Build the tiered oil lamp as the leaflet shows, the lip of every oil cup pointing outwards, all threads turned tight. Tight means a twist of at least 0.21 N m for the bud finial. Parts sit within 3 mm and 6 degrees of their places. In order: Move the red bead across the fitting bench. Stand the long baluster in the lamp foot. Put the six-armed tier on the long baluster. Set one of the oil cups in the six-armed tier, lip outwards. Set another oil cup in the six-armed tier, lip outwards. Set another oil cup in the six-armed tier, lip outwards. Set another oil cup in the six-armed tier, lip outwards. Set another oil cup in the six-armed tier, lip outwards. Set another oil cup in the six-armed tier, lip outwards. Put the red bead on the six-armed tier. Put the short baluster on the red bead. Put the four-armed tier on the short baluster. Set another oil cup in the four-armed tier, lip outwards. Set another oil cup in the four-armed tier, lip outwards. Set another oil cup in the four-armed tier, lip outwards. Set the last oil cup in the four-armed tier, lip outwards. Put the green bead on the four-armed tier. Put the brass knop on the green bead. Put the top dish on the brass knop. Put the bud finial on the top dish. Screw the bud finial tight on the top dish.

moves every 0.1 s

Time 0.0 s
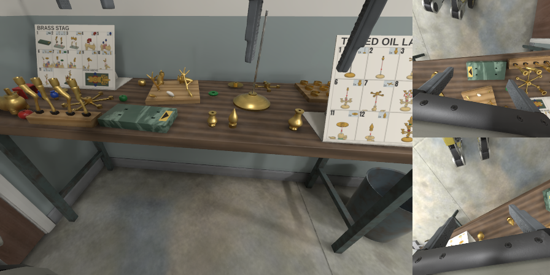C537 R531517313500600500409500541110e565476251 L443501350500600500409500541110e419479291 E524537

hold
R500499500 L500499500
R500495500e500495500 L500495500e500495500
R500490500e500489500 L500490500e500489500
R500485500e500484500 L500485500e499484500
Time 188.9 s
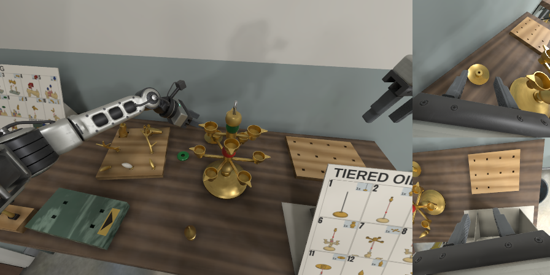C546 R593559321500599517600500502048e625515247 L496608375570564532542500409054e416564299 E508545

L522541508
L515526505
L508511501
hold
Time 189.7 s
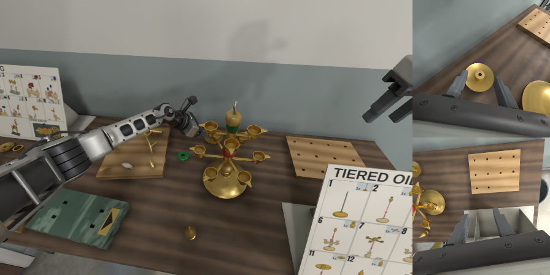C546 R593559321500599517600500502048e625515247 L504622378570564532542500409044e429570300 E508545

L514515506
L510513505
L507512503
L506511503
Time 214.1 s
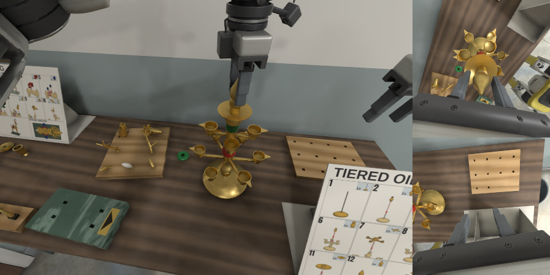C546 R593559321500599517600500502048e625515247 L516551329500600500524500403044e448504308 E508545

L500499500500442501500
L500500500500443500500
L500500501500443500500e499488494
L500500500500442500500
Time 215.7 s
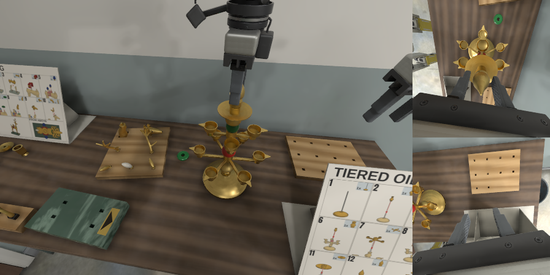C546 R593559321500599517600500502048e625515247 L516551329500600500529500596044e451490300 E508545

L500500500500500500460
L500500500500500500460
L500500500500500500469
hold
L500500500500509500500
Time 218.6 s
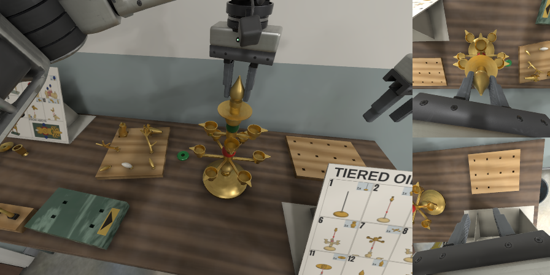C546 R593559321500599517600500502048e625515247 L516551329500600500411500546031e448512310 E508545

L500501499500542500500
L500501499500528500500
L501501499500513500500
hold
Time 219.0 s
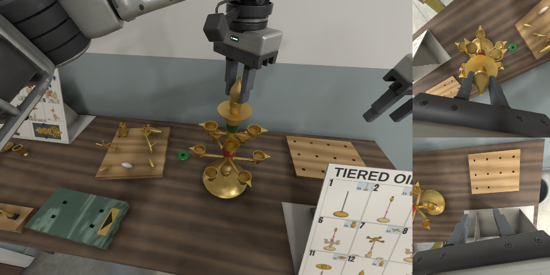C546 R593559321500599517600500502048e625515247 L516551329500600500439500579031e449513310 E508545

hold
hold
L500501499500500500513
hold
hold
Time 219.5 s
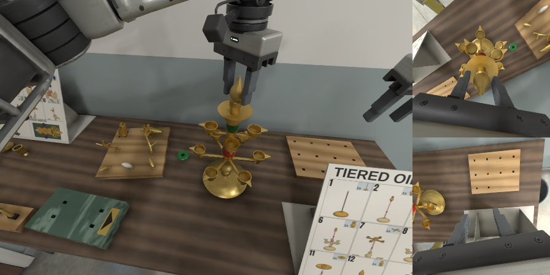C546 R593559321500599517600500502048e625515247 L516551329500600500440501580044e449513311 E508545

L500499500500499500500
L500499500500490500500
L501500500500473500500
L501500500500458500500
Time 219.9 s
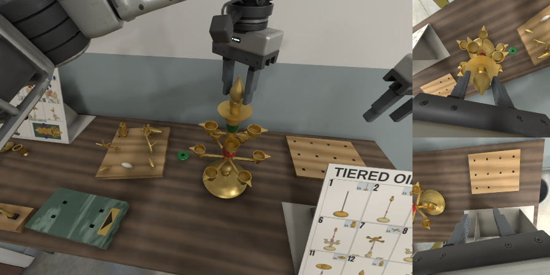C546 R593559321500599517600500502048e625515247 L516551329500600500426501567044e449513310 E508545

L500500501500448500500
L500500501500443500500e499492498
L500500500500442500500
L500500500500442500500
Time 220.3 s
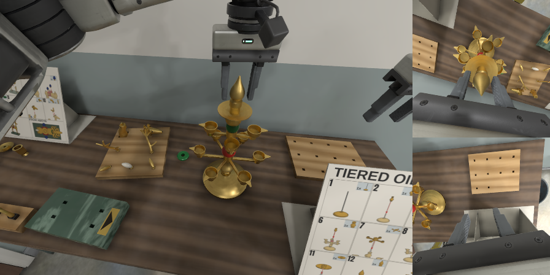C546 R593559321500599517600500502048e625515247 L517551329500600500400500491044e448510310 E508545

L500500500499442500500
L500500500499442500500
L500500500500442500500
L500500500500441501500e499490496
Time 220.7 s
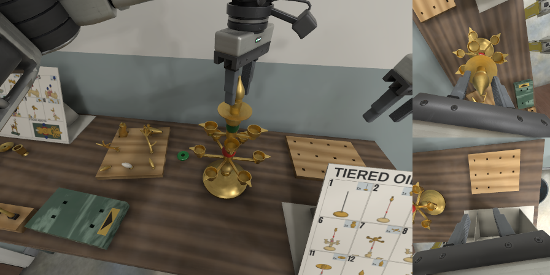C546 R593559321500599517600500502048e625515247 L517551329500600499443500418044e448508309 E508545

L500500500500441500500
L500499500500442500500
L500500500500442500500
L500500500500442501500
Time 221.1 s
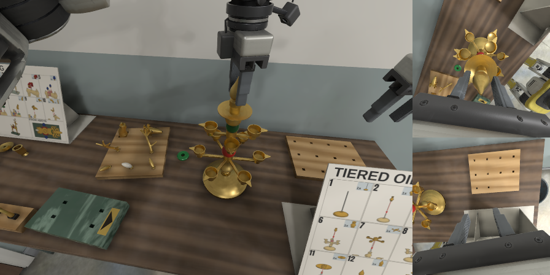C546 R593559321500599517600500502048e625515247 L517551329501600500527500404044e448504307 E508545

L500500500500442501500
L500500501500442500500
L500500500500442500500e501488495
L500500500500441500500
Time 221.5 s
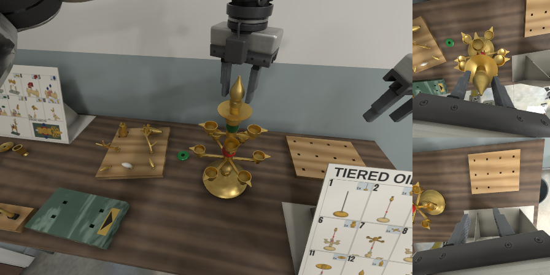C546 R593559321500599517600500502048e625515247 L516552329500600499591500460044e448500306 E508545

L500500500500441501500
L500500500500442501500
L500499500501442500500
L500499500501442500500
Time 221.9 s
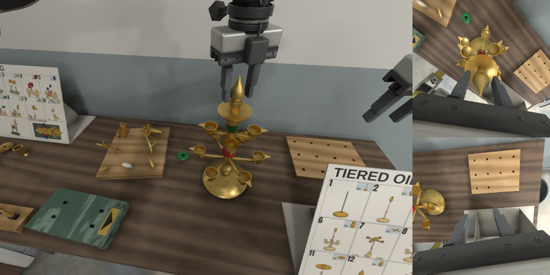C546 R593559321500599517600500502048e625515247 L516552329500600500589500545044e449496303 E508545

L500500500500443500500
L500501500499448500500e505488492
L500500500500457500500
L500499500500472500500
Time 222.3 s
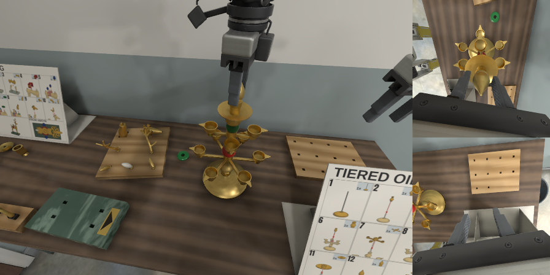C546 R593559321500599517600500502048e625515247 L517551329500600500533500594044e451490300 E508545

L500500500500488500500
hold
hold
hold
L500500500500500500460
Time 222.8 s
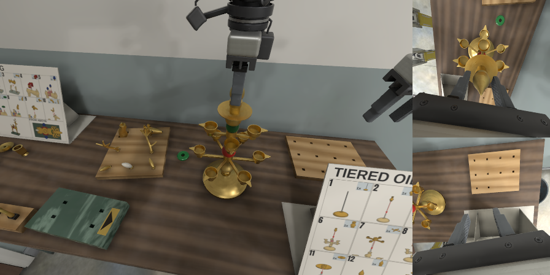C546 R593559321500599517600500502048e625515247 L517551329500600500523500597044e451490300 E508545

L500500500500500500460
L500500500500500500461
hold
L500500500500510500500
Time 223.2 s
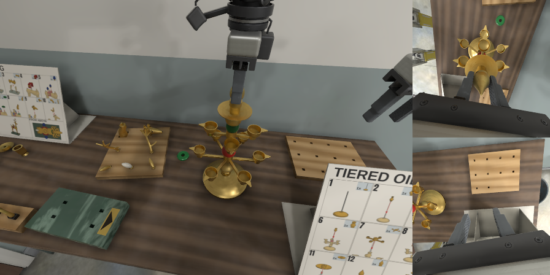C546 R593559321500599517600500502048e625515247 L517551329500600500522500597031e451490300 E508545

L500500500500527500500
L500500500500542500500
L500500500500552500500
L500500500500556500500
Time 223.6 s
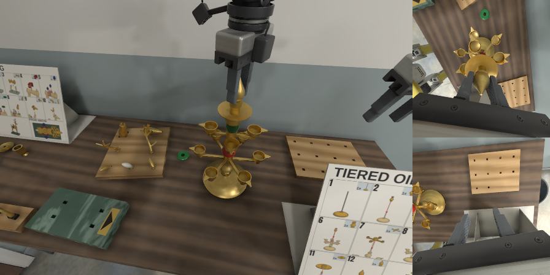C546 R593559321500599517600500502048e625515247 L517551329500600500572500570031e450493302 E508545

L500500500500558500500
L500500500499558500500
L500500500499558500500
L500500500500558500500
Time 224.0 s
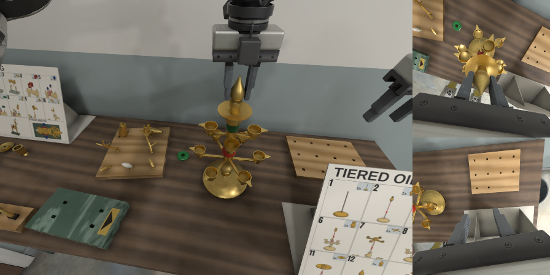C546 R593559321500599517600500502048e625515247 L516551329500600500599500490031e449499305 E508545

L500500500500559499500
L501500500500559499500
L501500500500558499500e499507503
L501500500499558499500
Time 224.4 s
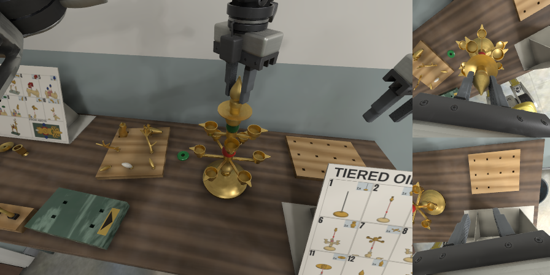C546 R593559321500599517600500502048e625515247 L516551329500600500556500417031e448503307 E508545

L501500500499559499500
L501500499499559499500
L501500499499558500500
L501500499499558500500
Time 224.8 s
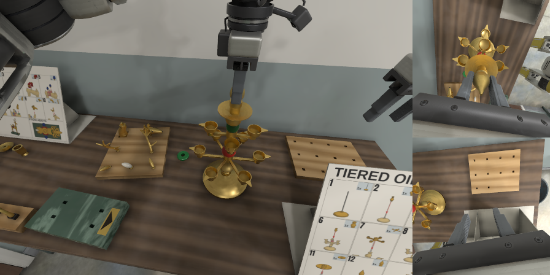C546 R593559321500599517600500502048e625515247 L516551329500600500471500404031e448507308 E508545

L501500499499558500500
L501500499499559500500
L501500499499559500500e501503501
L500500499499558500500
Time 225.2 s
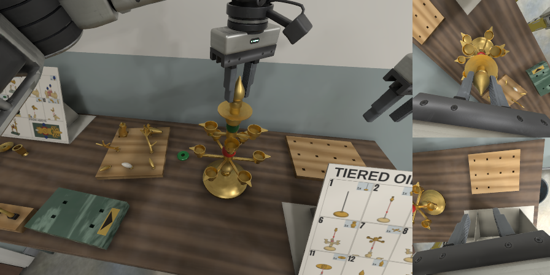C546 R593559321500599517600500502048e625515247 L516552329500600500408500461031e448510309 E508545

L500500499499558500500
L500500498499559500500
L500500498500558500500
L500500498500552500500
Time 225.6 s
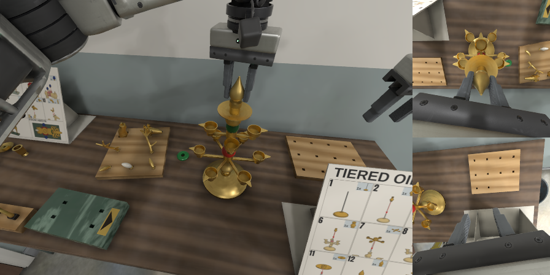C546 R593559321500599517600500502048e625515247 L516552329500600500411500546031e448512310 E508545

L500500498500543500500
L500500499500529500500
L500500499500513500500
hold
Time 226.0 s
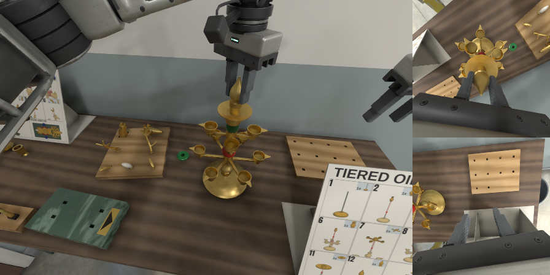C546 R593559321500599517600500502048e625515247 L516552329500600500439500580031e449514311 E508545

hold
L500500499500500500513
hold
hold
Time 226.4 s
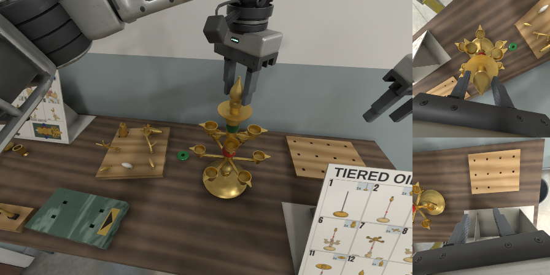C546 R593559321500599517600500502048e625515247 L517552329500600500440500580044e449514311 E508545

hold
L500500500500497500500
L500500500500482500500
L500500500500466500500
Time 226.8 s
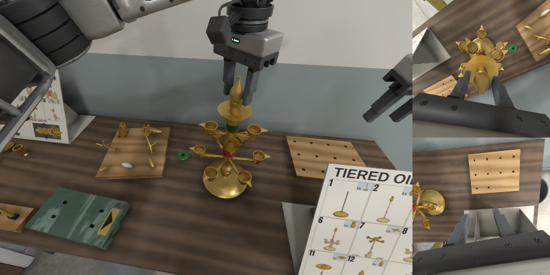C546 R593559321500599517600500502048e625515247 L517552329500600500431500573044e449514311 E508545

L500500500500453500500
L500500500500446500500
L500500500500444500500e500492498
L500500500500443500500
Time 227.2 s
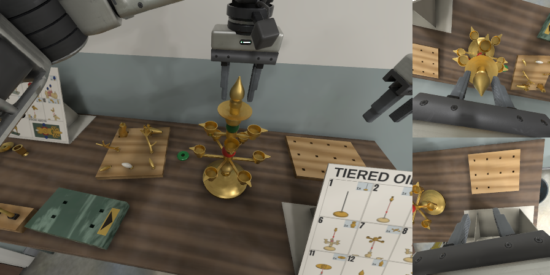C546 R593559321500599517600500502048e625515247 L517552329500600500400500505044e448511310 E508545

L500500501500443500500
L501500501500443500500
L501500500500443500500
L501500500500443500500
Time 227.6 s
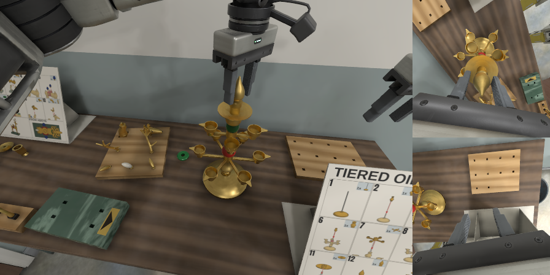C546 R593559321500599517600500502048e625515247 L517552329500600500432500427044e449509309 E508545

L500500500500443500500e499490497
L500500501500446500500
L500500500501454500500
L500500500501465500500
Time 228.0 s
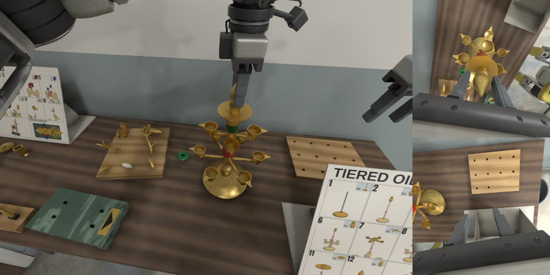C546 R593559321500599517600500502048e625515247 L517552330500600500504500400044e449505308 E508545

L500499500500481500500
hold
L500500500500499500500
hold
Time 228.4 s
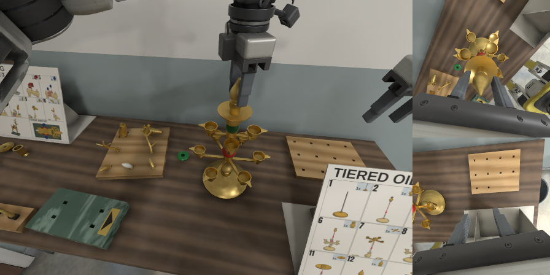C546 R593559321500599517600500502048e625515247 L517552329500600500521501402044e449505308 E508545

hold
L500500500500500500460
L500500500500500500460
L500500500500500500464
hold
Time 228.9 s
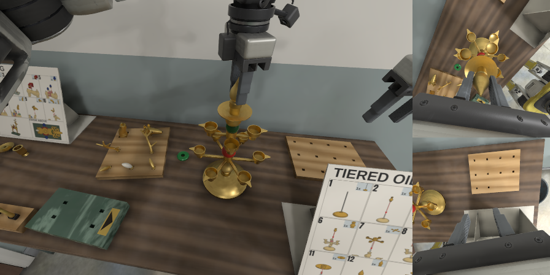C546 R593559321500599517600500502048e625515247 L517552330500600501521501402031e449505308 E508545

L500500500500503500500
L500500500500516500500
L500501500500530500500
L500501500500541500500
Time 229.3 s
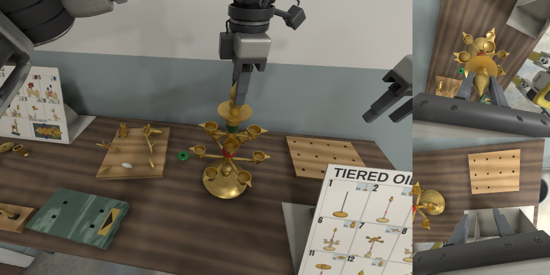C546 R593559321500599517600500502048e625515247 L517552330500600501498501400031e449506308 E508545

L500501500499548500500
L500501500499552500500
L499501501499553500500
L499501501499552500500
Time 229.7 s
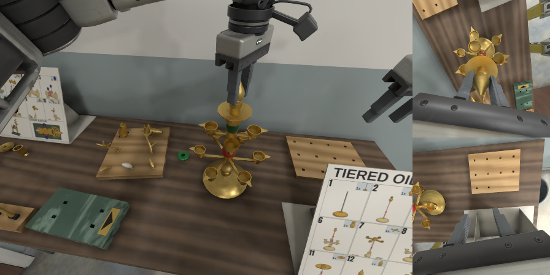C546 R593559321500599517600500502048e625515247 L517552329501600500429501429031e448509309 E508545

L500501501499552501500
L500501501500552501500
L500501501500552501500e501502500
L500501501500552501500
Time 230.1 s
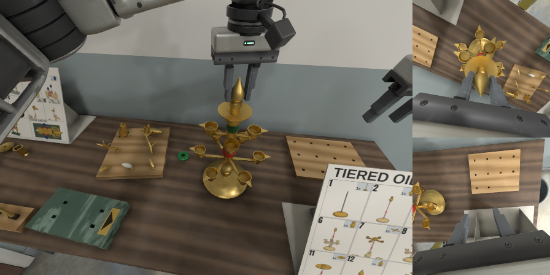C546 R593559321500599517600500502048e625515247 L517552329501600500400501500031e448511310 E508545

L500501501500552500500
L501501501500551500500
L501501501500549500500
L501501501500541500500
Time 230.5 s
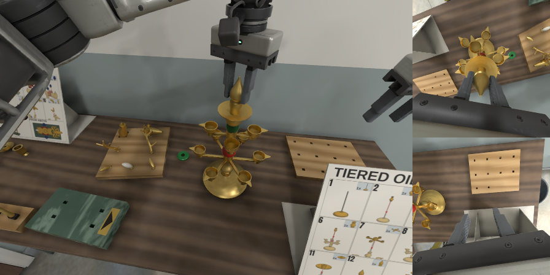C546 R593559321500599517600500502048e625515247 L516552329500600499427501569031e449513311 E508545

L501501501500531500500
L502501501500518500500
hold
hold
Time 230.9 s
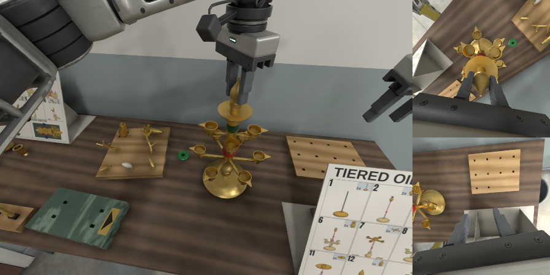C546 R593559321500599517600500502048e625515247 L516552329500600499451501587031e449514311 E508545

hold
L502501500500499500513
hold
hold
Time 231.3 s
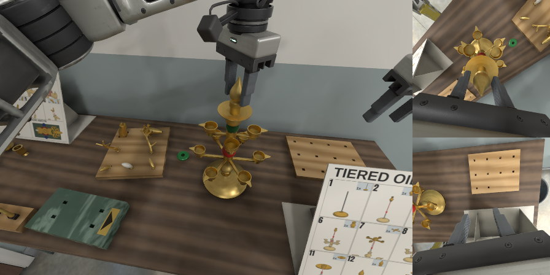C546 R593559321500599517600500502048e625515247 L516552329500600499451501587044e449514311 E508545

hold
L500500500500492500500
L500500500500477500500
L500499500500463500500
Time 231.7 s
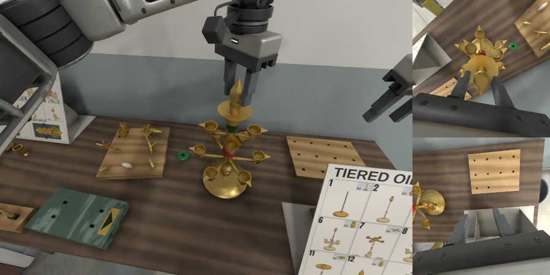C546 R593559321500599517600500502048e625515247 L517552329500600499437501578044e449514311 E508545

L500499500500454500500
L500500501501449500500
L500500501501448500500
L500500500500448500500e499492498
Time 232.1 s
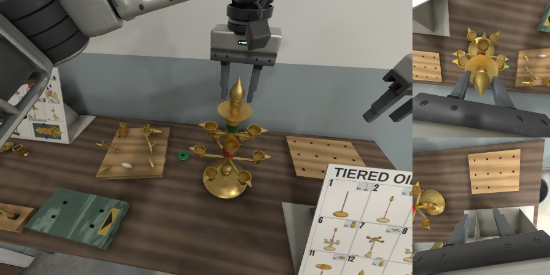C546 R593559321500599517600500502048e625515247 L517552329500600500401500516044e449512310 E508545

L501500500500448500500
L501500500500447500500
L501500500500448500500
L500500500500448500500
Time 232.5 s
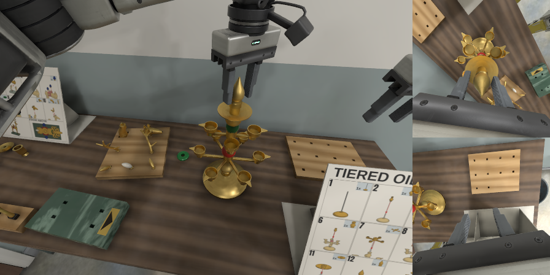C546 R593559321500599517600500502048e625515247 L517552329500600500419500441044e449509309 E508545

L500500500500448500500
L500500500500448500500
L500500500500448500500e499492497
L500500500501454500500
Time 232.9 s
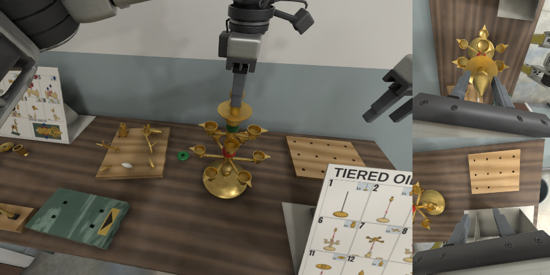C546 R593559321500599517600500502048e625515247 L517552329500600500485500401044e449507308 E508545

L500500500501463500500
L500500500500476499500
L500499500500490499500
L500500500500498500500
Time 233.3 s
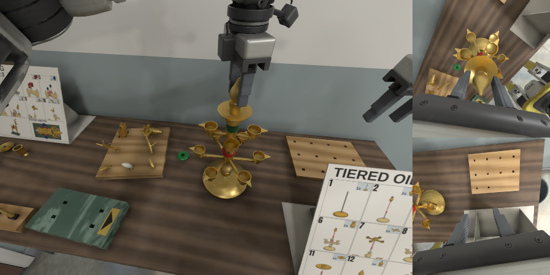C546 R593559321500599517600500502048e625515247 L517552329500600500522500403044e448505308 E508545

hold
hold
hold
L500500500500500500460
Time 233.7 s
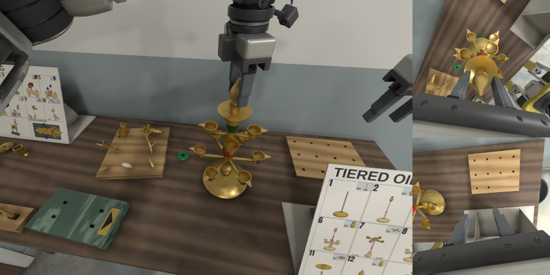C546 R593559321500599517600500502048e625515247 L517552329500600500522500403044e448505308 E508545

L500499500500500500460
L500500500500500500461
hold
L500499500500503500500
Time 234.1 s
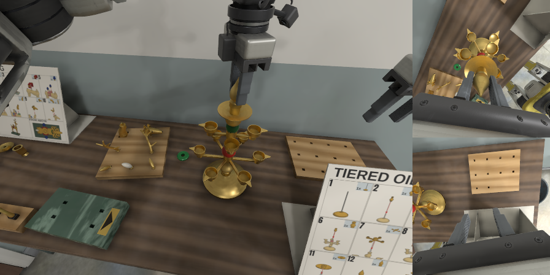C546 R593559321500599517600500502048e625515247 L517552330500600501522501402031e448505308 E508545

L500500500500518500500
L500500500500535500500
L500500500500548500500
L500500500500555500500
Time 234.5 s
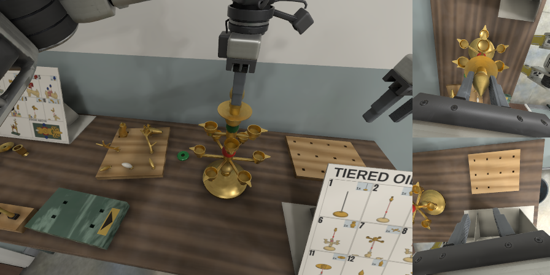C546 R593559321500599517600500502048e625515247 L517552329500600501466501406031e448507309 E508545

L500500500500558500500
L500500500500558500500e500504501
L500500500500559500500
L500500500500559500500
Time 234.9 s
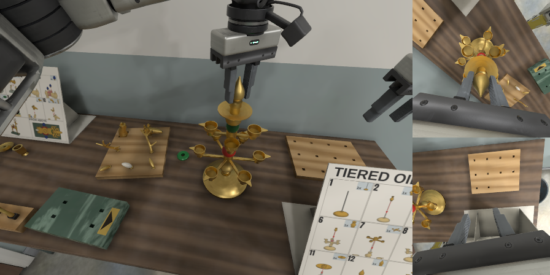C546 R593559321500599517600500502048e625515247 L517552329501600500406501466031e448510310 E508545

L500500500500559500500
L500500500500557500500
L500500500500549500500
L501500500500538500500
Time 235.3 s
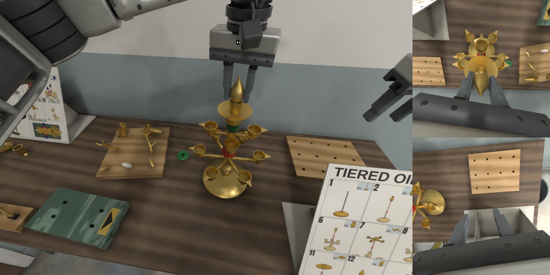C546 R593559321500599517600500502048e625515247 L516552329501600500408501540032e448513310 E508545

L501500500500522500500
R500500500
L501500500500503500500
hold
L501500500500502500515
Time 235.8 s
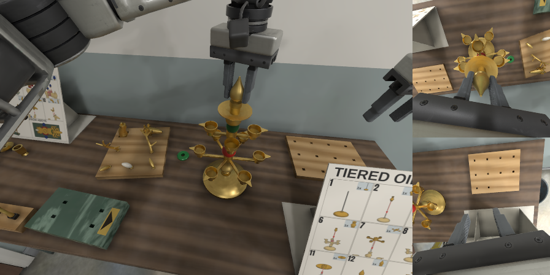C546 R593559321500599517600500502048e625515247 L516552329500600500414501550031e449513310 E508545

hold
hold
hold
L499498498
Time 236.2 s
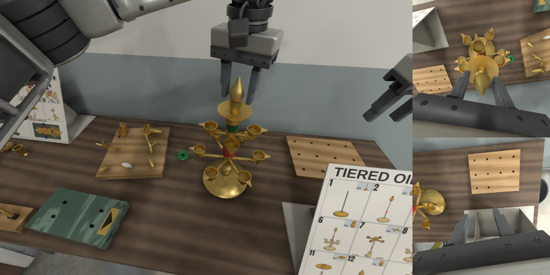C546 R593559321500599517600500502048e625515247 L517552329500600500414501552046e449513310 E508545

L495489491e493488497
L490479483e487478494
L488476475e485478493
L489479468
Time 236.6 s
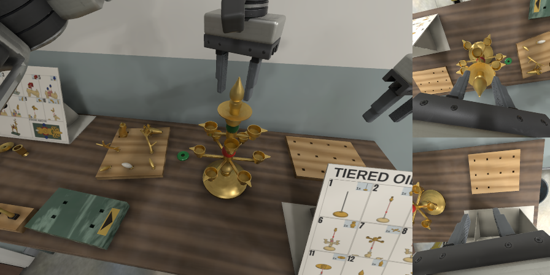C546 R593559321500599517600500502048e625515247 L513545322501600500414500552046e444506308 E508545

L492484463
L493488461
L493490460
L493490460
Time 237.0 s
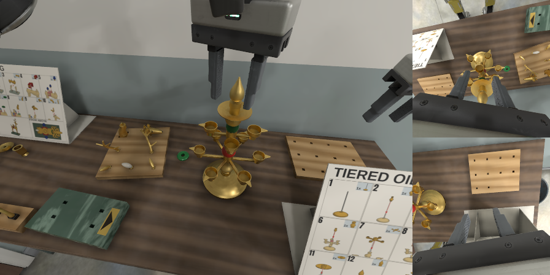C546 R593559321500599517600500502048e625515247 L510539305501600500414500552046e440502306 E508545

L494491464
L495493471e498490495
L498496484e499492496
L500498495
